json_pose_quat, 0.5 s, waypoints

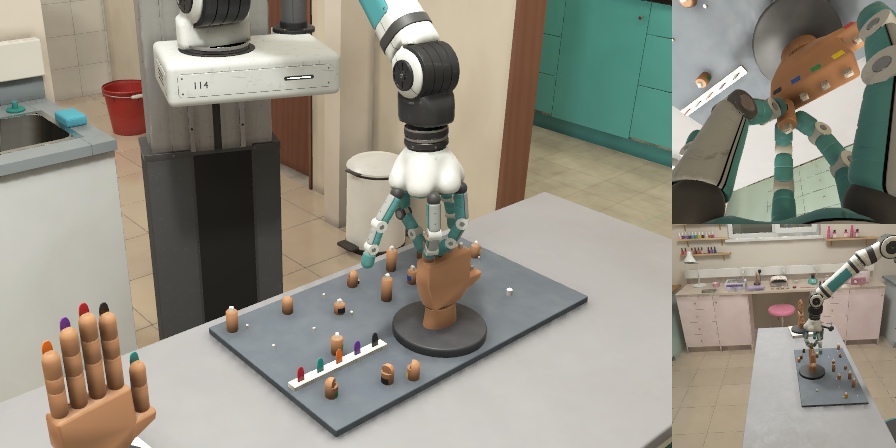R 649 182 169, 6 4 -100, 92 39 7, 11, tips 0 -10 145, 89 -29 145, 9 13 145, -9 12 145, -89 -29 145. Base. Camera 1578 -270 685, -86 29 -43, 32 95 1
{"arm": {"position": [0.649, 0.182, 0.169], "rotation": [0.014, 0.551, 0.834, 0.035], "gripper": 0.011, "thumb": [0.000, -0.010, 0.145], "index": [0.089, -0.029, 0.145], "middle": [0.009, 0.013, 0.145], "ring": [-0.009, 0.012, 0.145], "little": [-0.089, -0.029, 0.145]}, "base": [0.000, 0.000, 0.000]}

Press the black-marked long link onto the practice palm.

{"arm": {"position": [0.650, 0.182, 0.167], "rotation": [0.014, 0.551, 0.834, 0.033], "gripper": 0.000, "thumb": [0.000, -0.011, 0.145], "middle": [0.009, 0.012, 0.145], "ring": [-0.010, 0.012, 0.145], "little": [-0.090, -0.029, 0.145]}}
